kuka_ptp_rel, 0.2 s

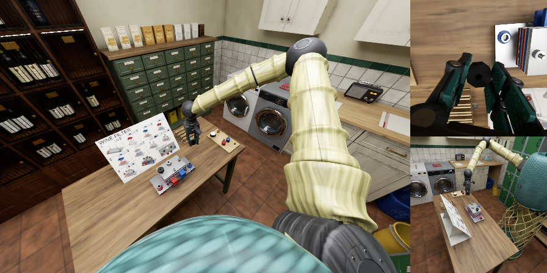R joints 117 38 44 110 102 58 -120, 697 -187 196, 1 -1 -100, 0 100 -1, 31. Torso joints 821. Base. Camera 125 -32 812, 66 -27 -70, -38 -92 0

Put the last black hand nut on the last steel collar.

PTP_REL {A1 -1.34, A2 -3.20, A3 1.84, A4 1.99, A5 -1.37, A6 -0.92, A7 -15.61}
GRIP(21.1)
SET_torso({t1 -1.2})
